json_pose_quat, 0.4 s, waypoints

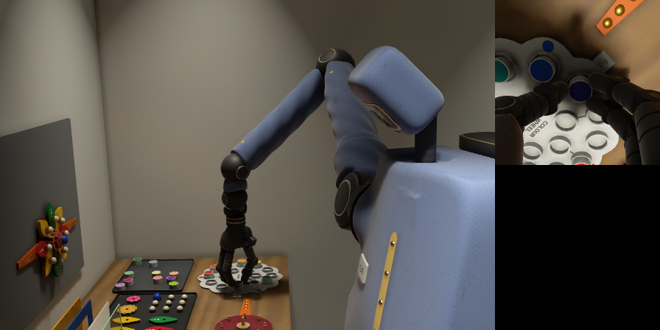R 319 -698 39, -1 0 -100, 88 48 -1, 20, tips 0 -21 176, 15 21 178, -15 21 178. Base. Camera 523 941 707, -14 -97 -18, -99 15 -4
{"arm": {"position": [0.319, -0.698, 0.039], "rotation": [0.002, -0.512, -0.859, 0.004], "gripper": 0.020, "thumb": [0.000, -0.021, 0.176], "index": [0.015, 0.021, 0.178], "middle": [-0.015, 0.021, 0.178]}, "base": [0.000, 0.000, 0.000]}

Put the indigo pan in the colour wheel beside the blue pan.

{"arm": {"position": [0.319, -0.698, 0.035], "gripper": 0.006, "thumb": [0.000, -0.016, 0.174], "index": [0.015, 0.018, 0.176], "middle": [-0.015, 0.017, 0.176]}}
